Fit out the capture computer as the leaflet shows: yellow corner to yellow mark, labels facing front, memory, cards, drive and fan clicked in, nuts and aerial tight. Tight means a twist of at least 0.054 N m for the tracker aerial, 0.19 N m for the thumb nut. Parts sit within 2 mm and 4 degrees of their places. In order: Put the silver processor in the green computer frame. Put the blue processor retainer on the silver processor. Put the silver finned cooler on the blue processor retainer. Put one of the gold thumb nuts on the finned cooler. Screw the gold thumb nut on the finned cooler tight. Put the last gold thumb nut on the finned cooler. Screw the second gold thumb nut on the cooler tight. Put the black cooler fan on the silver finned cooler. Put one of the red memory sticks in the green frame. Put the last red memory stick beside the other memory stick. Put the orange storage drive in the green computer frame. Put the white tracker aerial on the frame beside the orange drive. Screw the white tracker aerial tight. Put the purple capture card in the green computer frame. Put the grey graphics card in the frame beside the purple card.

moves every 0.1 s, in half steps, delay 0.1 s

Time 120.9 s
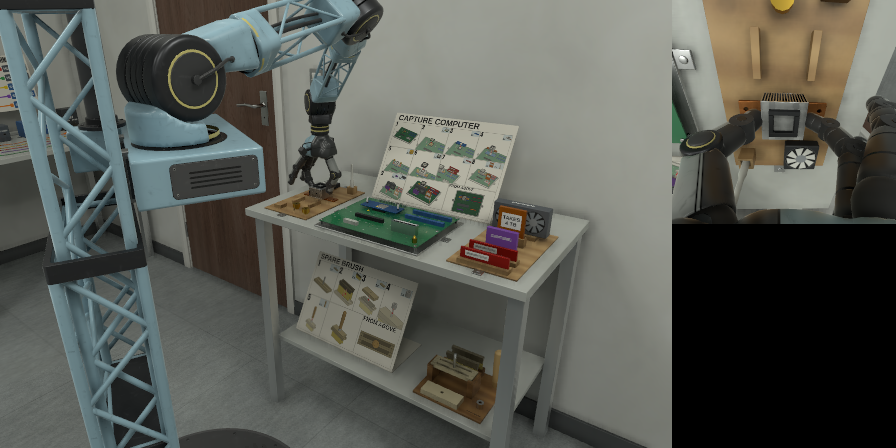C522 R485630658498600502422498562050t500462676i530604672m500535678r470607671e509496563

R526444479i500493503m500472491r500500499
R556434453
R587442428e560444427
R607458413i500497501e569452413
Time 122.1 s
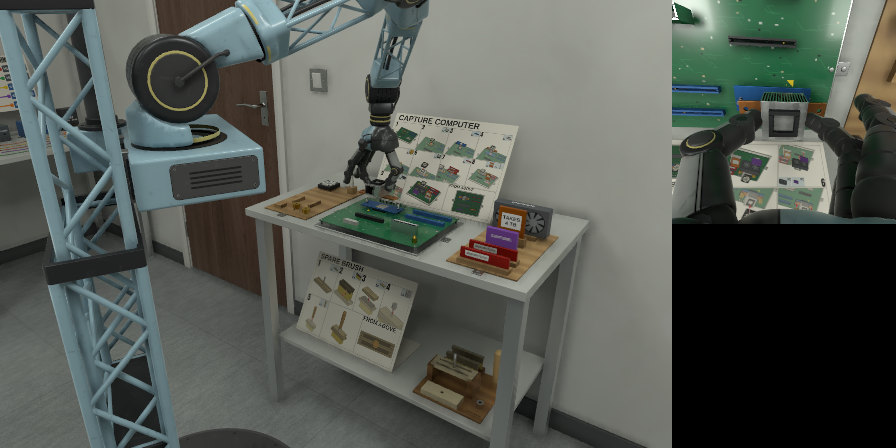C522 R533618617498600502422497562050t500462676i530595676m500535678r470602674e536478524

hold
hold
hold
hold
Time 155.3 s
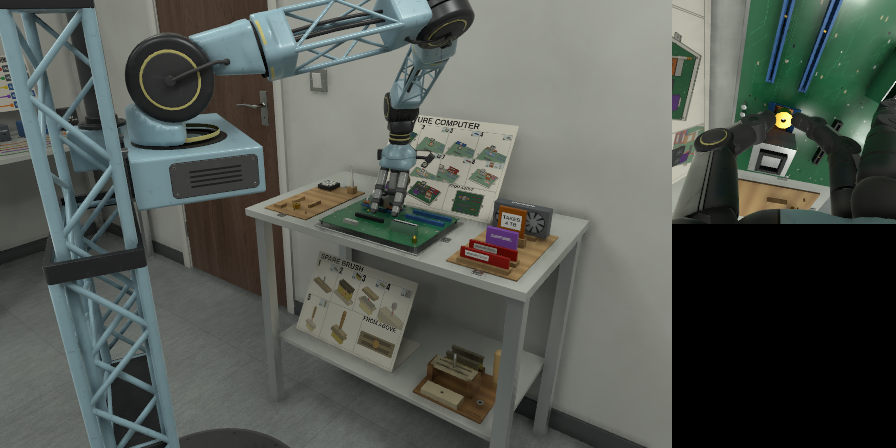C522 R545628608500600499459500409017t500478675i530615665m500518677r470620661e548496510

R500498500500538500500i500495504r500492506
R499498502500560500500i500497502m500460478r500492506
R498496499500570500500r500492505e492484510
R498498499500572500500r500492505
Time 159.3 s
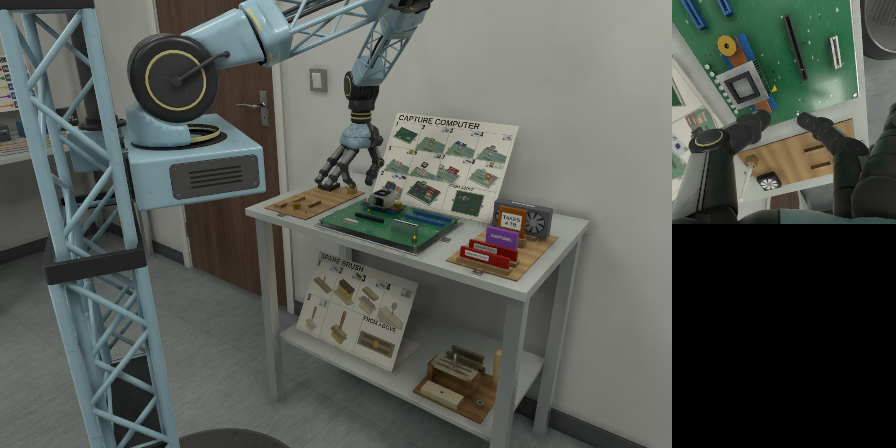C522 R511614618499600499413499451033t500471676i530625657m500527678r470625657e536480526

R369522539499488504500e460520575
R367524540499490502500e455522578
R372528537499490502500e451524578
R376532537499490502500e449530576
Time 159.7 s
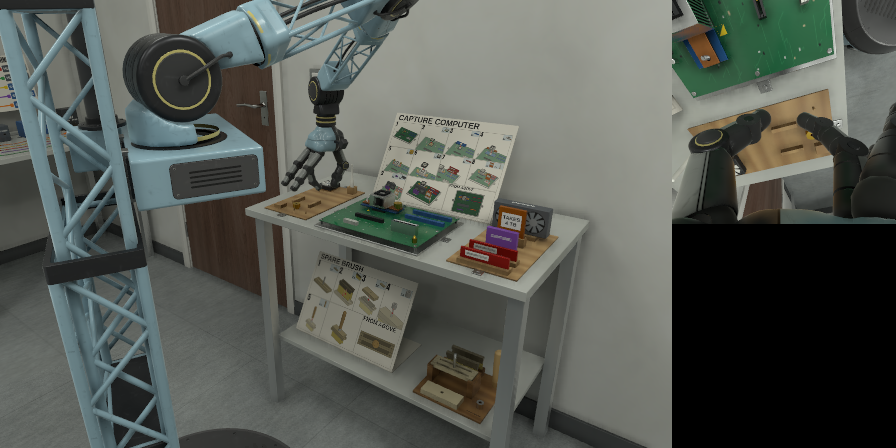C522 R484619627498600498417497445033t500471676i530625657m500527678r470625657e527484541

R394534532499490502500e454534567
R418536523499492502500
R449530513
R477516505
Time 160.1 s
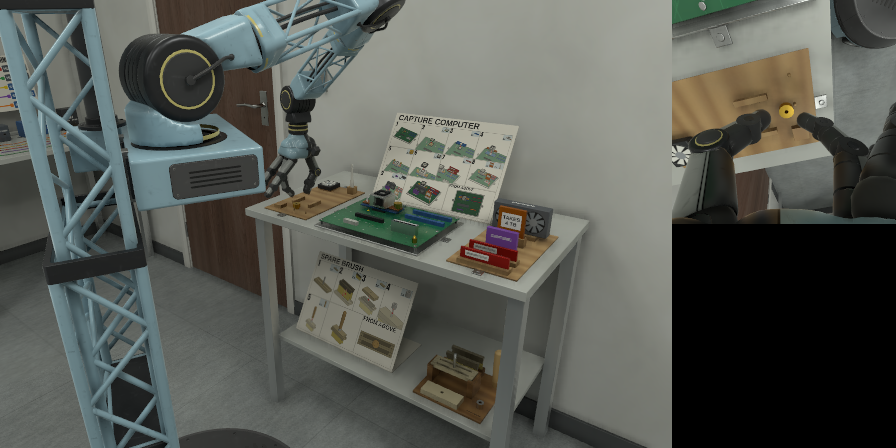C522 R467626632497600497420496441033t500471676i530625657m500527678r470625657e519490553

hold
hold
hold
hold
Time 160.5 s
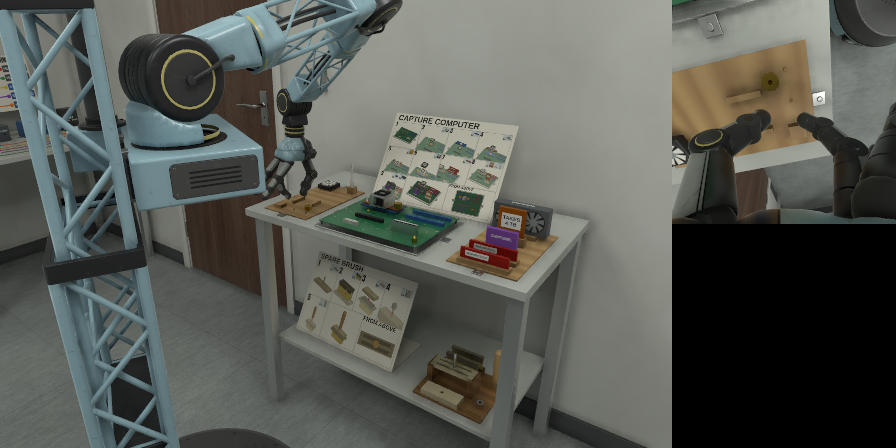C522 R467627632497600497420496441033t500471676i530625657m500527678r470625657e519490553

hold
R511500493500518500500
R523500489500538500500
R535500482500558500500e513480479
R541498478500568500500e515476475
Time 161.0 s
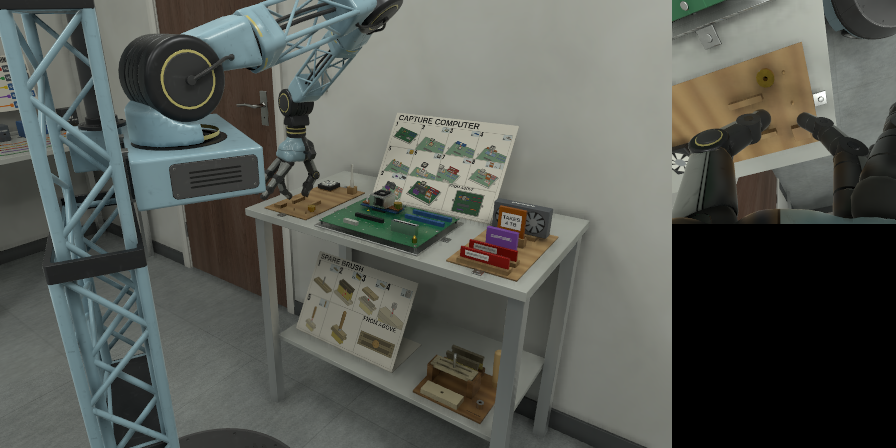C522 R469627631497600498411496455033t500471676i530625657m500527678r470625657e520488551

R541498478500572500500e512474477
R539498479500568500500
R528500484499554502500
R521500488499538502500
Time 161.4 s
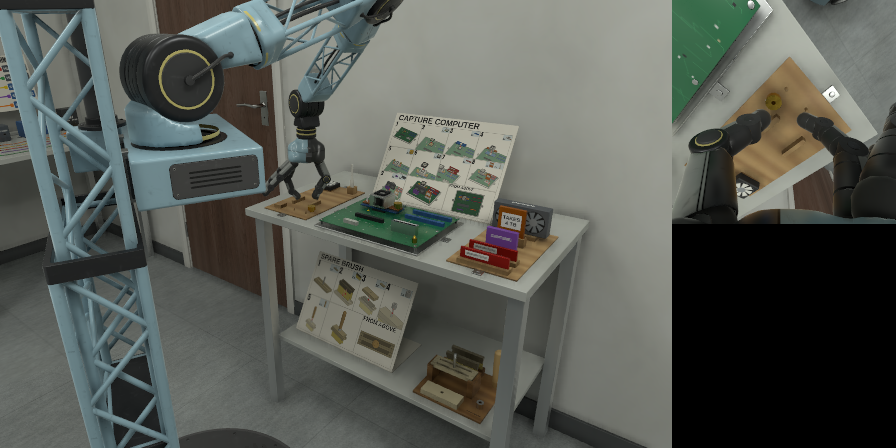C522 R477627627496600500400496502033t500471676i530625657m500527678r470625657e522482547

R511500491500520500500
R506500496500508500500
hold
R502500501
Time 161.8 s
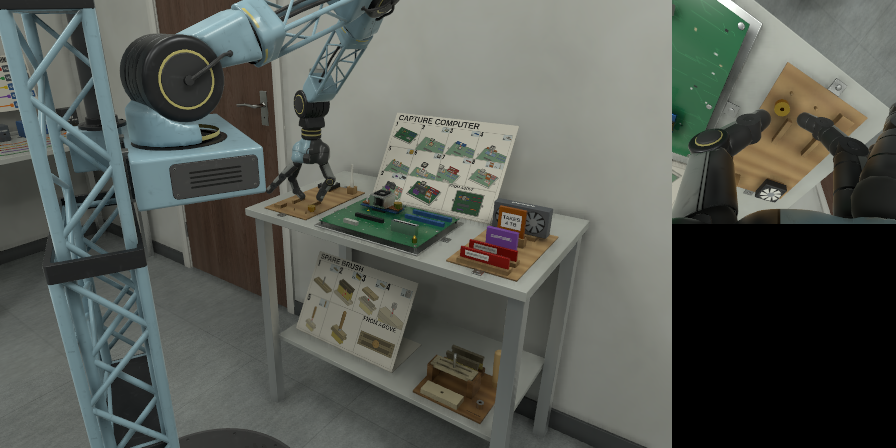C522 R479627625496600501401496515033t500471676i530625657m500527678r470625657e522481546

hold
hold
R497516501
R497534501
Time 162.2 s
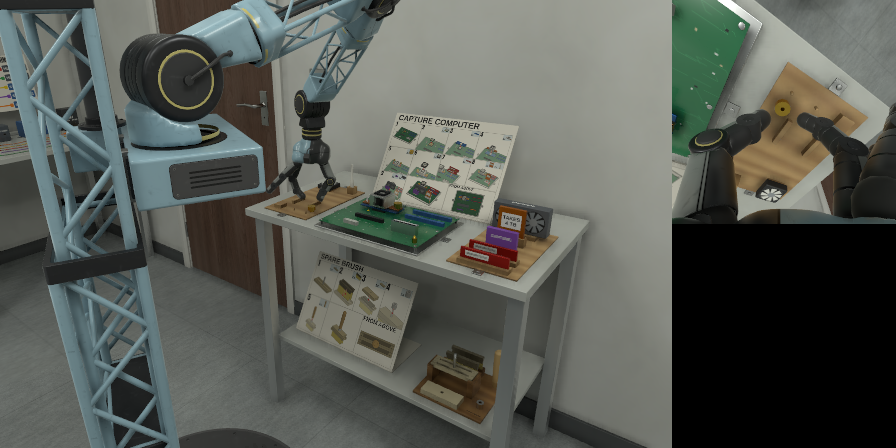C522 R479627625496600501401496515033t500471676i530625657m500527678r470625657e522482547

R498544499e499532516
R501540498501498498500e500530513
R501524498
R498510499
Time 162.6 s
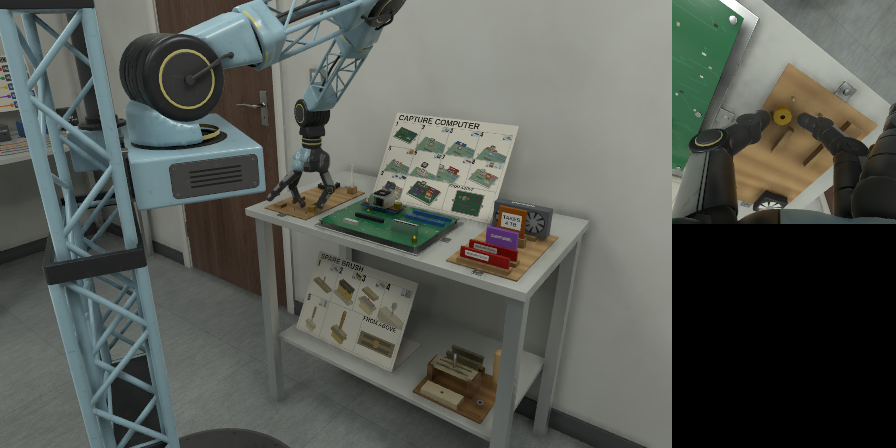C522 R479635625496600501401496514033t500471676i530625657m500527678r470625657e522488549

R498500499500500500500
Rt500502500m500499500
R500500500t500505500m500495500
hold
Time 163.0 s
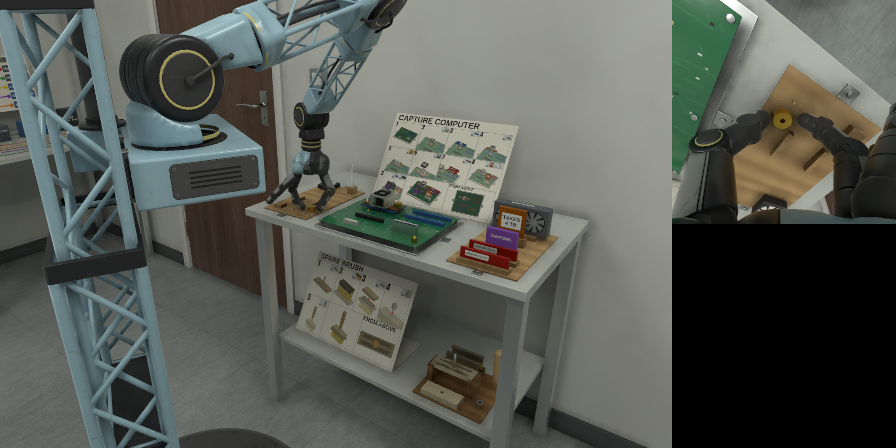C522 R479635625496600501401496514031t500472676i530625657m500526678r470625657e522487549

Rt500505500
Rt500505500m500495500
Rt500505500
Rt500501500m500499500
Rt500505498i500497502m500492497r500498502
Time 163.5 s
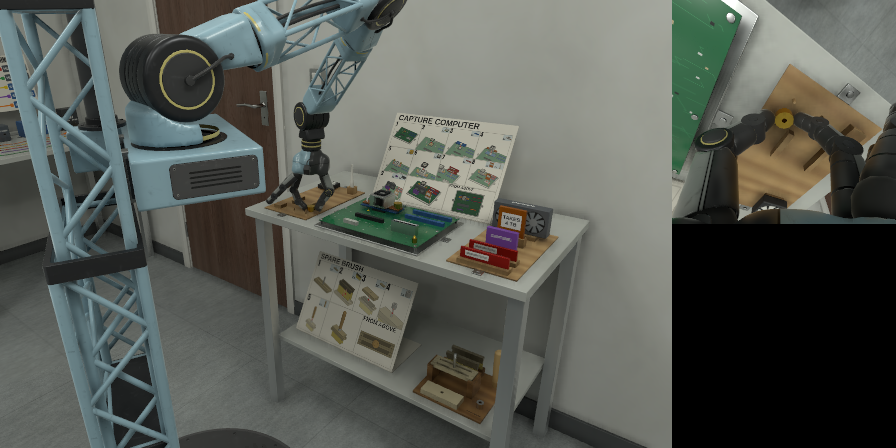C522 R479635625496600501401496514022t500477676i530625657m500522678r470625657e522487549

Rt500511495i500493506m500483493r500493506
Rt500515494i500493506m500477490
Ri500492506r500493506
Rt500514495i500492506m500477491r500492506
Ri500492506r500492506
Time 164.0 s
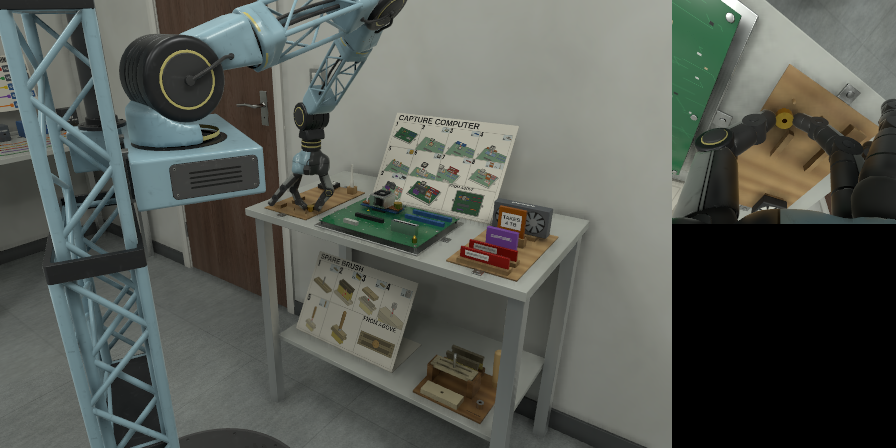C522 R479636625496600501401496514019t500478675i530616664m500520677r470618663e522488549

Ri500492505r500492506
Ri500492505m500478492r500492505
Ri500492505
R500486500i500492505m500478491r500497502
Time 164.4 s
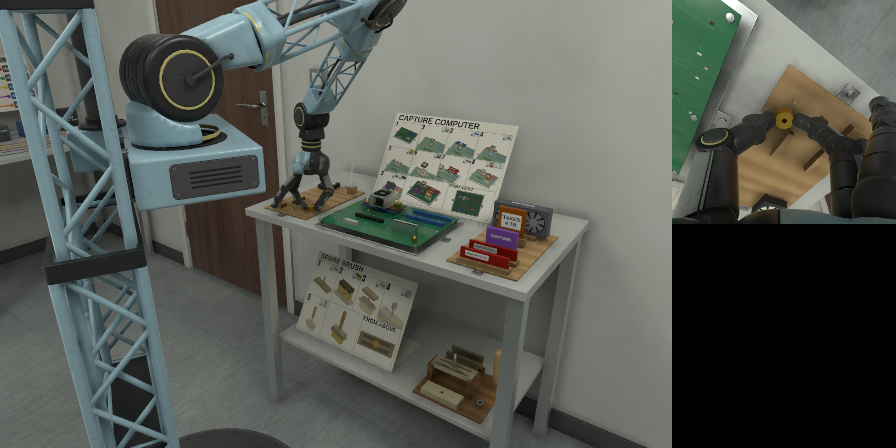C522 R479635625496600501401496514019t500478675i530607670m500520677r470608670e522488549

R503460499i500492505r500496502
R517440499500484500500
R544436500501456498500r500497501
R567448501501436498500i500499500r500497501e547508448
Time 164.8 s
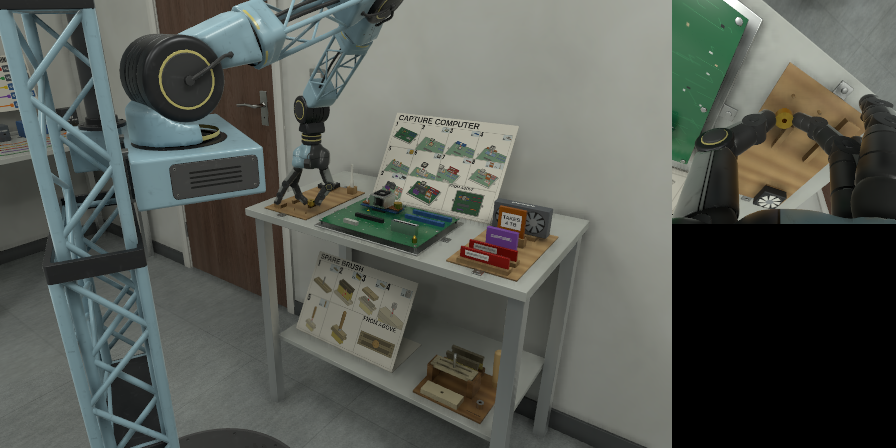C522 R481627625497600501400497507019t500478675i530599675m500520678r470602673e524482545

R577464503500430500500r500496502e554528446
R578478501498428499500r500495503e547532454
R577486503501428498500i500498501r500495502e535526465
R573490501501428498500e534534467
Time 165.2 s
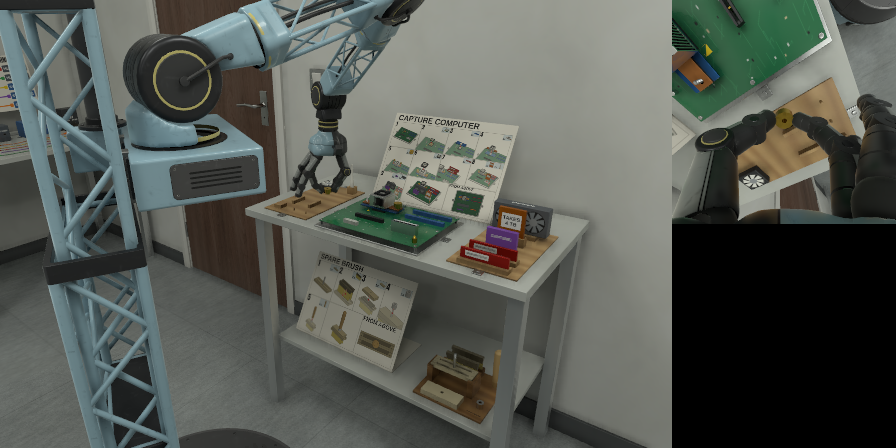C522 R496620625497600499409497458019t500478675i530598675m500520678r470599675e533487535

R576496500500428500500e544556458
R578498501498428499500i500498500r500499500e538554462
R578504501498428499500e528548472
R575508502500430500500
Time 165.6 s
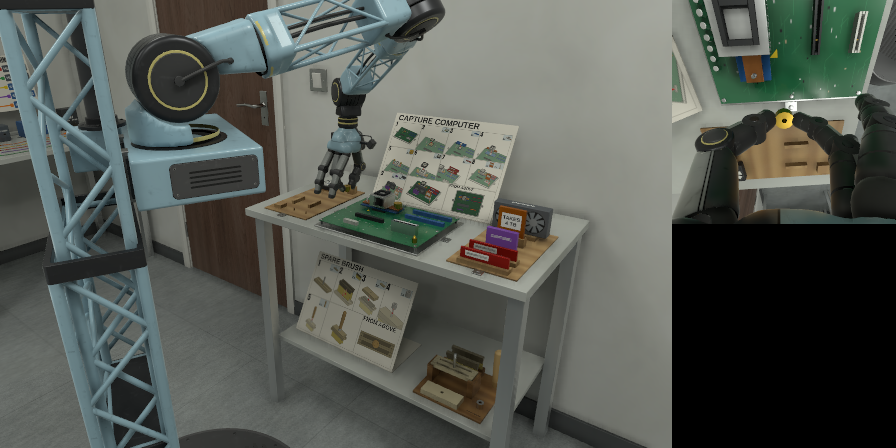C522 R509620625498600497436496424018t500478675i530596676m500520678r470595676e539495529

R561518501500442500500
R544522502500458500500
R520518503500476500500
R508508501
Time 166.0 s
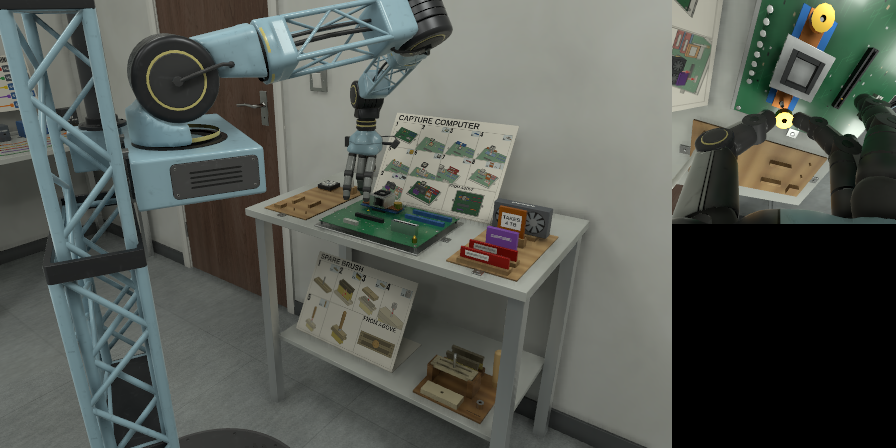C522 R523623625499600495474495404018t500478675i530595676m500520678r470595676e542503526

hold
hold
hold
R500506500499500497500
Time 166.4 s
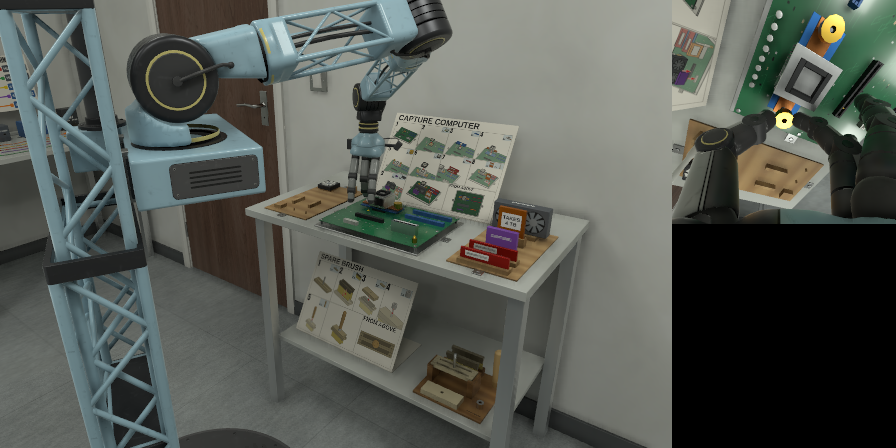C522 R523624625499600496475496403018t500478675i530595676m500520678r470595676e542502526

R500512500
R498518499
R499516497
R500510500
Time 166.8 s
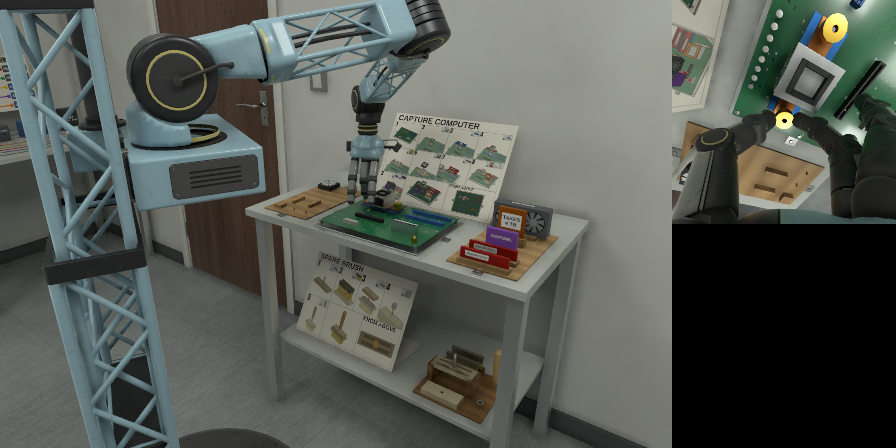C522 R523626625500600495476495403018t500478675i530595676m500520677r470595676e541504527

hold
R500500500
hold
hold
R500500500500530500500e504506493
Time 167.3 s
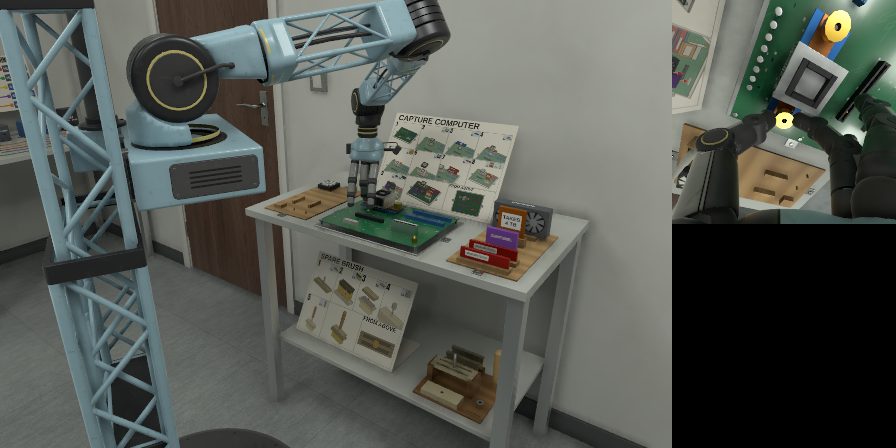C522 R523627625500600495475495403018t500478675i530595676m500520677r470595676e541504527

R502500501501560503500
R503500499501576503500
R503500499500578500500
R500500500500578500500e497488501
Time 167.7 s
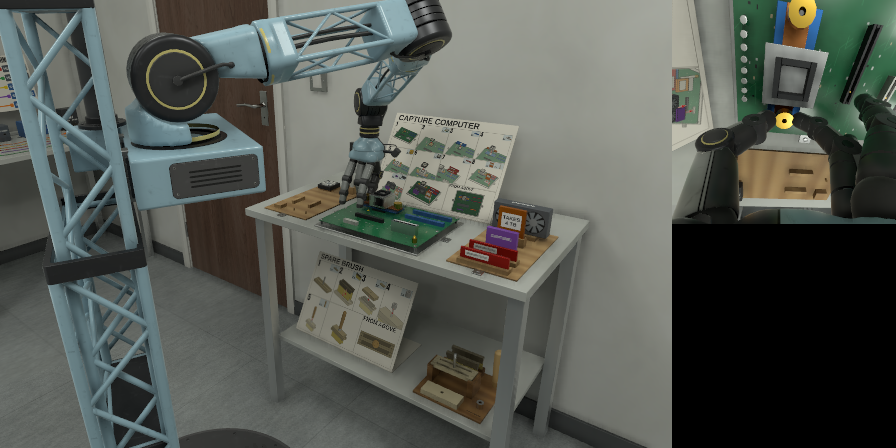C522 R523627625497600496435495424018t500478675i530595676m500520677r470595676e542503527

R500500500500572500500t500511496m500483494
R501500498500546500500t500504499m500494498
R500500500t500499500m500501500
hold
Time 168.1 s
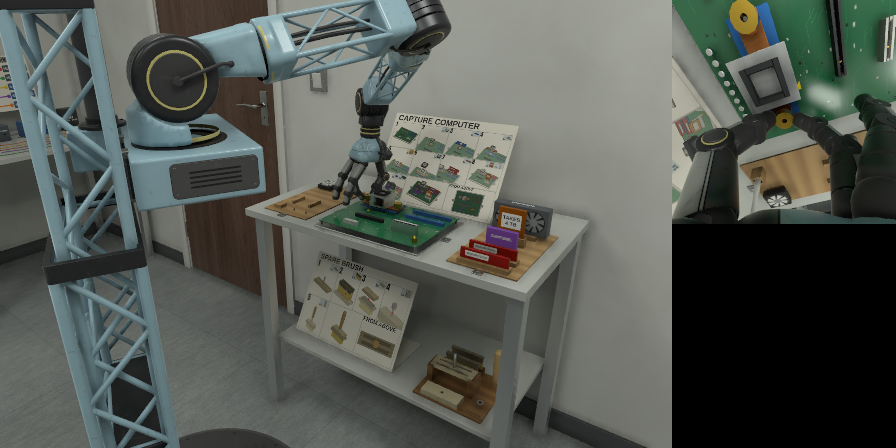C522 R523627625497600497413496451020t500478676i530595676m500521678r470595676e541501527

Rt500499500
Rt500499500m500500499
Rt500497500i500502499m500502500r500502499
hold
Rm500502500
Ri500509496r500509496
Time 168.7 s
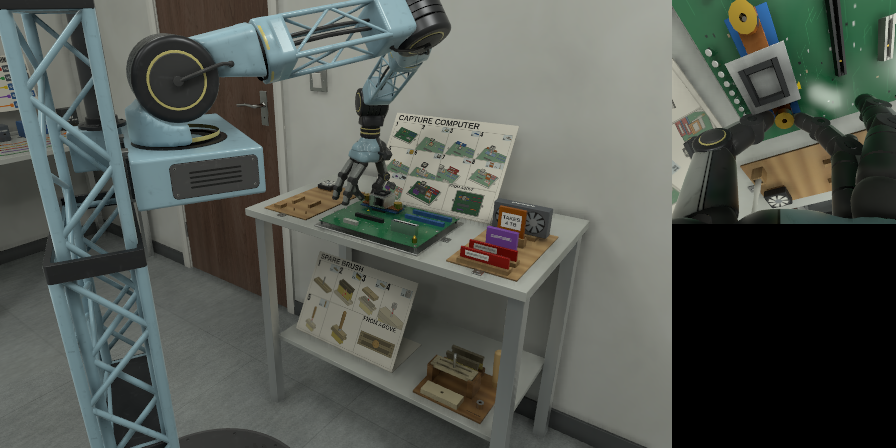C522 R523627625497600497413496450026t500474676i530596675m500524678r470596675e541501527

Rt500499500i500518490m500501500r500515492
Ri500520488r500517490
R500500500500494500500i500518488r500516489
R499500497503462497500i500512491r500514490
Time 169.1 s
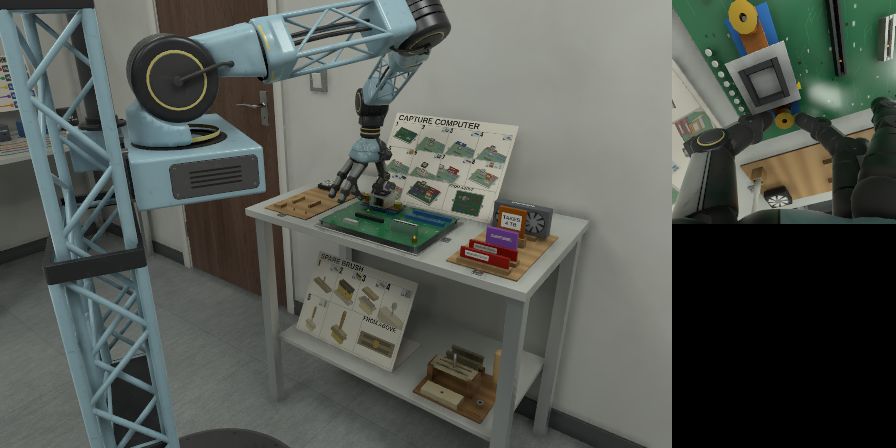C522 R523627625497600497414496449028t500473676i530616664m500524677r470613666e541501527

R494500498506432494500i500508494r500511492e505500491
R483498507506438494500i500505496
R472498516503468497500r500503497
R461500504501490498500r500501499
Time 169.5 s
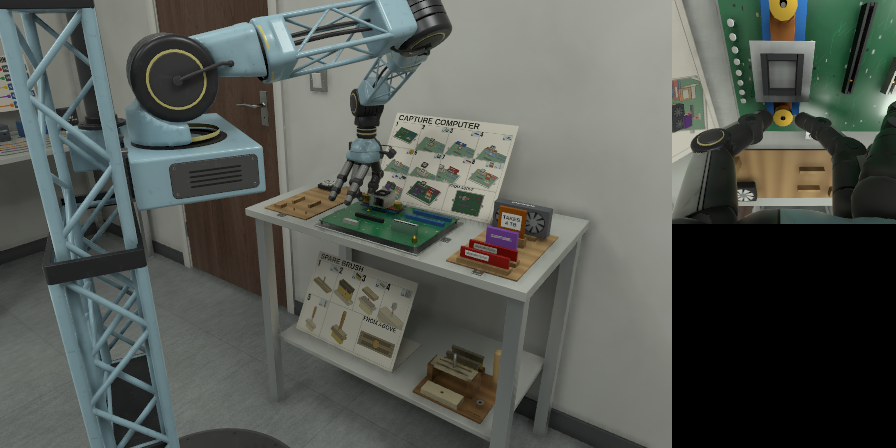C522 R520627627500600500437500422028t500473676i530625657m500524677r470624658e541501528

R461500483r500501499e498490499
R488500473r500503497
R522498480
R541500484
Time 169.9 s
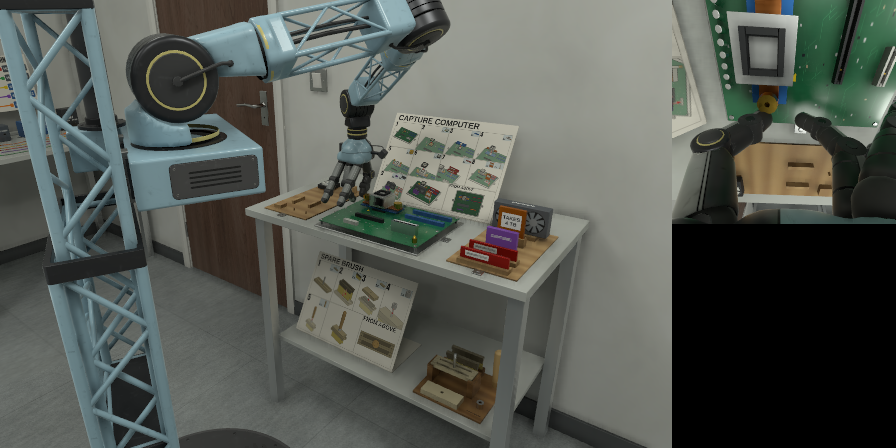C522 R516627624501600500439501421029t500472676i530625657m500524678r470623659e541499527

R553500480
R556500496
R551500523t500507498e503526505
R519500538t500505499e493522521
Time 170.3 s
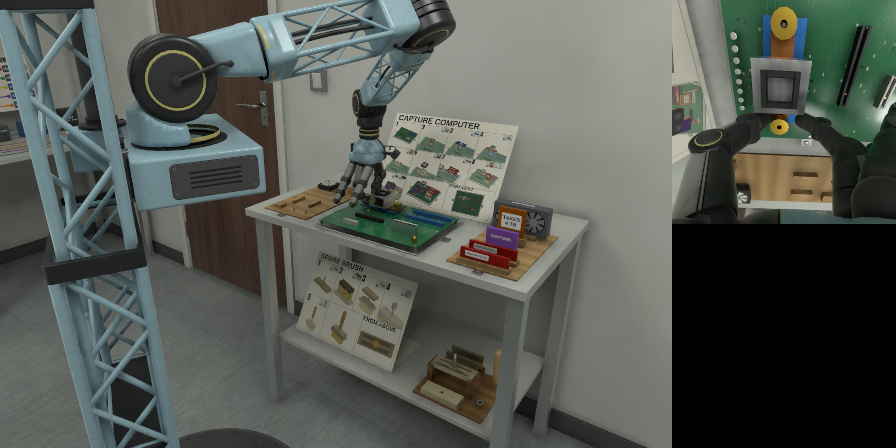C522 R527627624500600500438500421029t500472676i530625657m500524678r470622659e543501524

R485502531t500502500e487510527
R467500535t500500501m500495500e480502535
R460502537t500499500m500491499e479504537
R451500501m500489498e492490510
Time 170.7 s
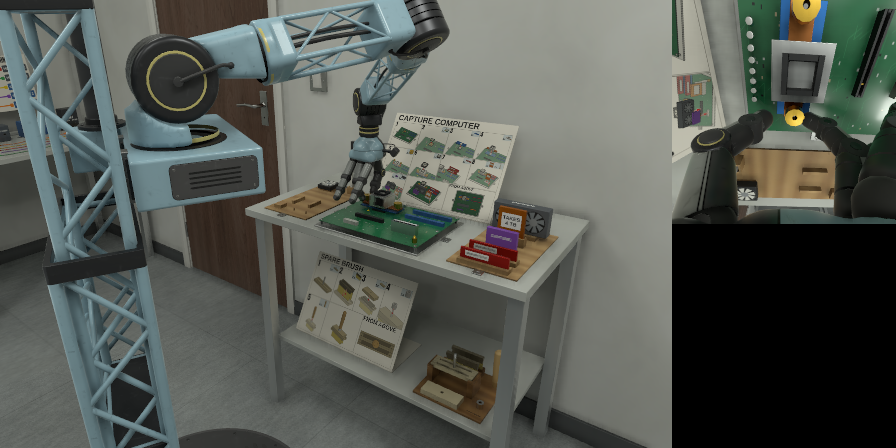C522 R522627631500600500438500421033t500473676i530625657m500530679r470622659e540503530

R448498453e506472481
R477496444m500499500e515478469
R515498467m500502500
R539502484
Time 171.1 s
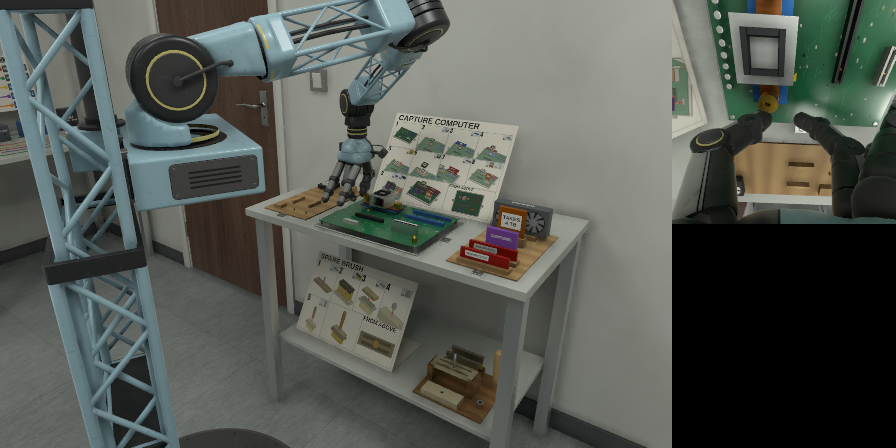C522 R516627624501600501439501421028t500472676i530625657m500523678r470622659e541499526

R552502482t500501500
R558502496
R552502521t500507499
R520500536
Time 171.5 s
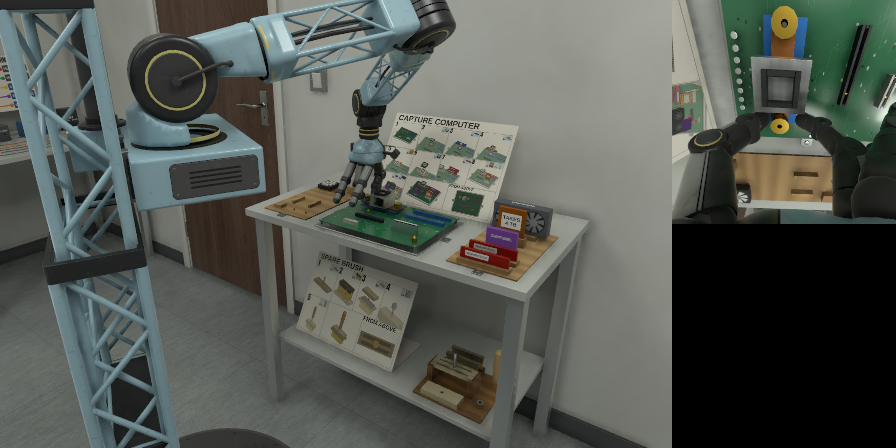C522 R527627624500600500438500421030t500471676i530625657m500525678r470622659e543501524

R487500532t500502500e490516524
R467500535
R460502537m500491499
R451500501t500499500m500489498
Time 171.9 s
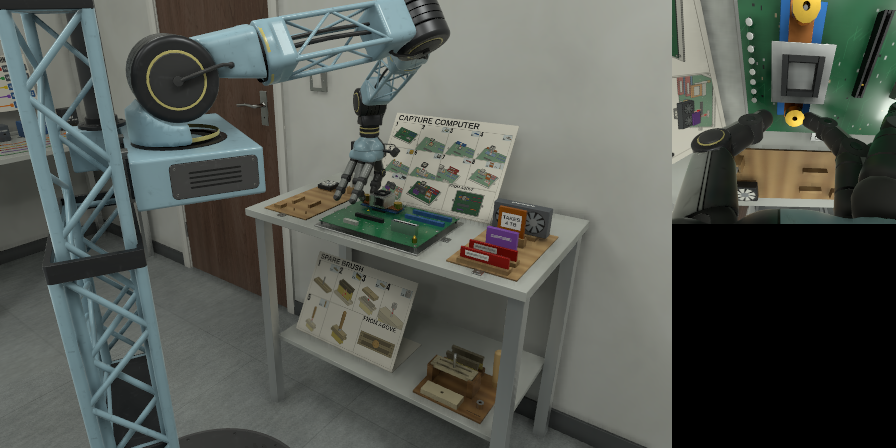C522 R522627631500600500438500421034t500473676i530625657m500531679r470622659e540503530

R448498453m500490498
R477496444m500498500
R513498466m500501501e516496472
R539502485m500503501
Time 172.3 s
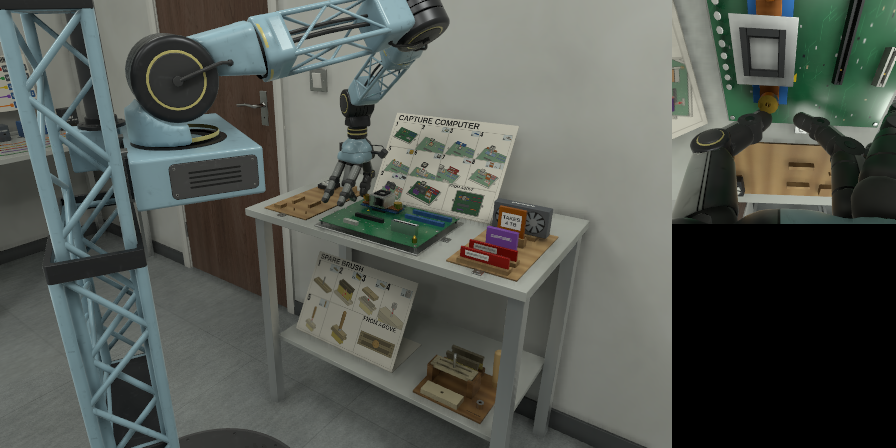C522 R516627624501600501439501421028t500472676i530625657m500523678r470622659e541499527

R552502482t500501499
R558502496t500504499
R552502521
R517500537
